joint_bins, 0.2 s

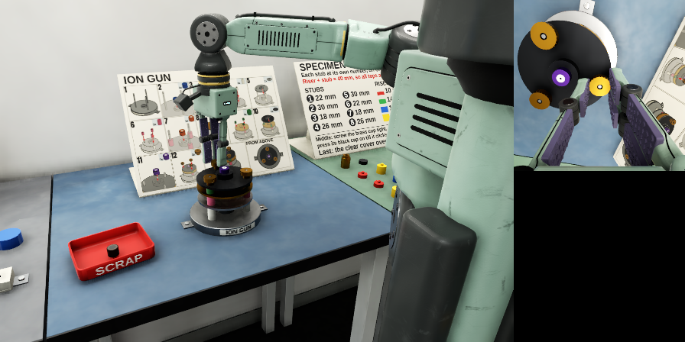R joints 37 110 -84 98 111 -93 132, 711 127 127, 0 0 -100, 94 35 0, 22. Torso joints 596. Base. Camera -15 299 418, 86 -31 -40, -34 -94 1

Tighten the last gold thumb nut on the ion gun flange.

128 132 124 128 132 132 188 69 128 128 128 128
